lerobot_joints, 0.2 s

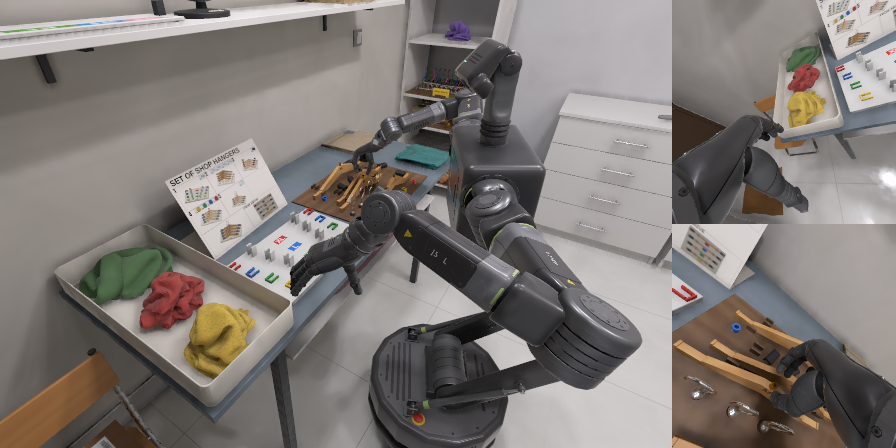R joints 73 101 -85 121 52 -50 59, 372 -490 123, 0 -1 -100, 93 -38 0, 28, tips 15 25 125, 24 68 125, 7 68 125, -10 40 67, -21 39 60. L joints 65 101 -41 131 87 -71 36, 354 381 295, 0 0 -100, -100 0 0, 96, tips 15 12 123, 21 -106 124, 4 -106 125, -13 -107 122, -28 -104 102. Torso joints 249. Base. Camera 250 896 806, 14 -81 -57, -99 -17 0
{"right_j1.pos": 72.7, "right_j2.pos": 101.0, "right_j3.pos": -85.1, "right_j4.pos": 121.0, "right_j5.pos": 52.0, "right_j6.pos": -49.9, "right_j7.pos": 59.3, "right_grip.pos": 29, "right_thumb_x.pos": 15.1, "right_thumb_y.pos": 25.3, "right_thumb_z.pos": 124.7, "right_index_x.pos": 23.8, "right_index_y.pos": 67.9, "right_index_z.pos": 125.2, "right_middle_x.pos": 6.5, "right_middle_y.pos": 68.5, "right_middle_z.pos": 125.2, "right_ring_x.pos": -10.0, "right_ring_y.pos": 40.1, "right_ring_z.pos": 66.6, "right_little_x.pos": -21.4, "right_little_y.pos": 39.1, "right_little_z.pos": 59.7, "left_j1.pos": 65.1, "left_j2.pos": 101.1, "left_j3.pos": -40.7, "left_j4.pos": 131.2, "left_j5.pos": 86.9, "left_j6.pos": -70.9, "left_j7.pos": 35.8, "left_grip.pos": 100, "left_thumb_x.pos": 15.1, "left_thumb_y.pos": 12.0, "left_thumb_z.pos": 123.1, "left_index_x.pos": 21.1, "left_index_y.pos": -105.7, "left_index_z.pos": 124.2, "left_middle_x.pos": 4.0, "left_middle_y.pos": -106.2, "left_middle_z.pos": 125.3, "left_ring_x.pos": -12.5, "left_ring_y.pos": -106.9, "left_ring_z.pos": 121.5, "left_little_x.pos": -28.1, "left_little_y.pos": -104.4, "left_little_z.pos": 102.2, "t1.pos": 249.2, "forward.pos": 0.0, "left.pos": 0.0, "turn_left.pos": 0.0}

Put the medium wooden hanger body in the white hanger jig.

{"right_j1.pos": 70.5, "right_j2.pos": 99.3, "right_j3.pos": -88.4, "right_j4.pos": 119.7, "right_j5.pos": 46.3, "right_j6.pos": -46.4, "right_j7.pos": 64.0, "right_grip.pos": 25, "right_thumb_x.pos": 15.1, "right_thumb_y.pos": 29.3, "right_thumb_z.pos": 124.7, "right_index_x.pos": 23.8, "right_index_y.pos": 65.9, "right_index_z.pos": 125.2, "right_middle_x.pos": 6.5, "right_middle_y.pos": 65.5, "right_middle_z.pos": 125.2, "right_ring_x.pos": -10.0, "right_ring_y.pos": 40.1, "right_ring_z.pos": 66.7, "right_little_x.pos": -20.7, "right_little_y.pos": 39.1, "right_little_z.pos": 59.3, "left_j1.pos": 65.1, "left_j2.pos": 101.1, "left_j3.pos": -40.7, "left_j4.pos": 131.2, "left_j5.pos": 86.9, "left_j6.pos": -70.9, "left_j7.pos": 35.8, "left_grip.pos": 100, "left_thumb_x.pos": 15.1, "left_thumb_y.pos": 12.0, "left_thumb_z.pos": 123.1, "left_index_x.pos": 21.1, "left_index_y.pos": -105.7, "left_index_z.pos": 124.2, "left_middle_x.pos": 4.0, "left_middle_y.pos": -106.2, "left_middle_z.pos": 125.3, "left_ring_x.pos": -12.5, "left_ring_y.pos": -106.9, "left_ring_z.pos": 121.5, "left_little_x.pos": -28.1, "left_little_y.pos": -104.4, "left_little_z.pos": 102.2, "t1.pos": 249.2, "forward.pos": 0.0, "left.pos": -0.2, "turn_left.pos": 0.0}
